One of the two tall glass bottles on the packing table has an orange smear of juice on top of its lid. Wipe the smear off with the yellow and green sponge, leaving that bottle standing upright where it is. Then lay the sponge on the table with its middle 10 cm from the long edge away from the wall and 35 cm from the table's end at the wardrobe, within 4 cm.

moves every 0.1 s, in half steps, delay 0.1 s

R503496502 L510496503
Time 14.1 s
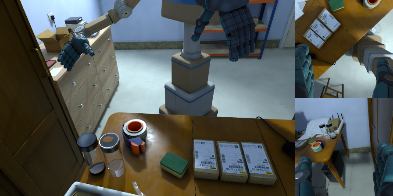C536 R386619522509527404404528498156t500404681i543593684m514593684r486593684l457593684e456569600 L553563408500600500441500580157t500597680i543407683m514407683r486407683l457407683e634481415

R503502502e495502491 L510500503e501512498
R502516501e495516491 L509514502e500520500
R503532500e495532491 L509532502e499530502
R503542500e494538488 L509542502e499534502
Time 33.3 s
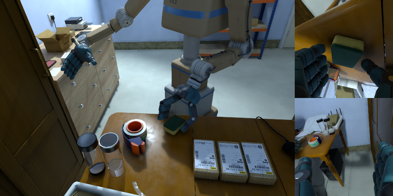C536 R386634523509527404404528498156t500404681i543593684m514593684r486593684l457593684e456585600 L519660419452580463579522443086t500557680i543446684m514446684r486446684l457446684e615609496

L513440513
L518428517
L522424520
L524426524
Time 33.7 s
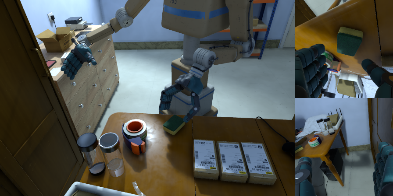C536 R386634523509527404404528498156t500404681i543593684m514593684r486593684l457593684e455584600 L522646422452579463579522443088t500558680i543445684m514445684r486445684l457445684e617608498

L523434523
L521446522
L518456517
L514466511
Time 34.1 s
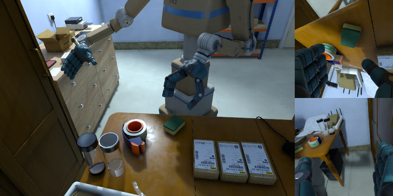C536 R386634523509527404404528498156t500404681i543593684m514593684r486593684l457593684e455584600 L527633427452579463579522443088t500558680i543445684m514445684r486445684l457445684e620607500

L508480506
hold
L503498500
hold
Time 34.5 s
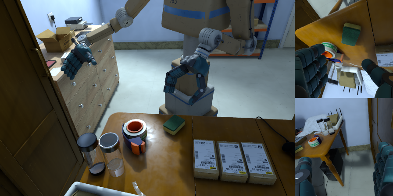C536 R386634523509527404404528498156t500404681i543593684m514593684r486593684l457593684e455584600 L528630428452580463579522443088t500558680i543445684m514445684r486445684l457445684e620607500

hold
hold
hold
hold
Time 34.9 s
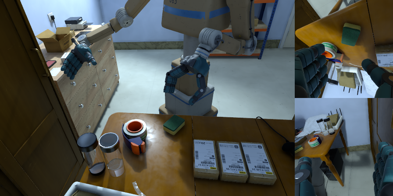C536 R386634522509527404404528498156t500404681i543593684m514593684r486593684l457593684e455584600 L528630428452580463579522443088t500558680i543445684m514445684r486445684l457445684e620607500

hold
hold
hold
hold
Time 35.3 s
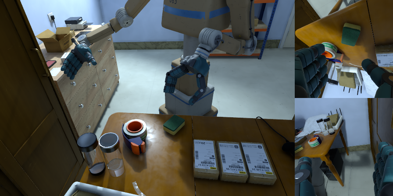C536 R386634523509527404404528498156t500404681i543593684m514593684r486593684l457593684e455584600 L528630428452580463579522443088t500558680i543445684m514445684r486445684l457445684e620607500

hold
hold
hold
hold
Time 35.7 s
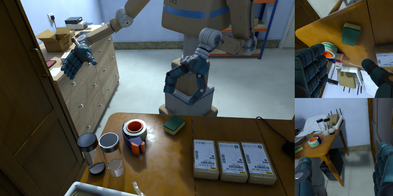C536 R386634523509527404404528498156t500404681i543593684m514593684r486593684l457593684e455584600 L528630428452580463579522443088t500558680i543445684m514445684r486445684l457445684e620607500

hold
hold
hold
hold
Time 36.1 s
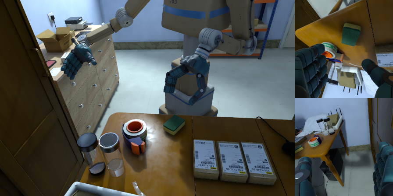C536 R386634523509527404404528498156t500404681i543593684m514593684r486593684l457593684e455584600 L528630428452580463579522443088t500558680i543445684m514445684r486445684l457445684e620607500

done
